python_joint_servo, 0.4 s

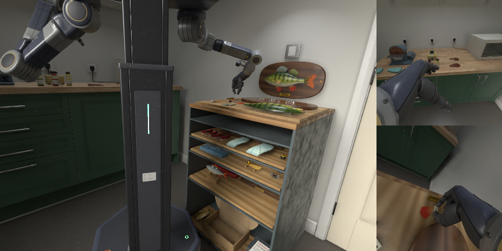R joints 38 89 106 76 -63 -96 -125, 304 -604 922, 0 1 -100, 99 16 0, 5, tips 16 32 123, 16 62 124, 6 43 73, -10 40 65, -21 39 58. L joints 82 53 -34 135 61 -98 62, 400 317 1161, 51 -39 -76, -77 -61 -21, 96, tips 15 12 123, 21 -106 124, 4 -106 125, -13 -107 122, -28 -104 102. Torso joints 591. Base. Camera -756 44 1010, 92 -29 -26, -28 -96 4
right.servo_j([0.668, 1.554, 1.847, 1.320, -1.096, -1.675, -2.187])
right.gripper.move(0.005)
right.move_thumb(0.016, 0.032, 0.123)
right.move_index(0.016, 0.062, 0.124)
right.move_middle(0.006, 0.043, 0.073)
right.move_ring(-0.010, 0.040, 0.065)
right.move_little(-0.021, 0.039, 0.058)
left.servo_j([1.423, 0.932, -0.586, 2.359, 1.070, -1.711, 1.078])
left.gripper.move(0.096)
left.move_thumb(0.015, 0.012, 0.123)
left.move_index(0.021, -0.106, 0.124)
left.move_middle(0.004, -0.106, 0.125)
left.move_ring(-0.013, -0.107, 0.122)
left.move_little(-0.028, -0.104, 0.102)
torso.move(0.591)
base.move(0.000, 0.000, 0.000)

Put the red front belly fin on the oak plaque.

right.servo_j([0.706, 1.539, 1.852, 1.238, -1.094, -1.654, -2.172])
right.gripper.move(0.018)
right.move_thumb(0.016, 0.024, 0.124)
right.move_index(0.015, 0.070, 0.125)
right.move_middle(0.006, 0.044, 0.074)
right.move_ring(-0.010, 0.040, 0.066)
right.move_little(-0.021, 0.039, 0.060)
left.servo_j([1.421, 0.939, -0.583, 2.358, 1.073, -1.714, 1.082])
torso.move(0.590)
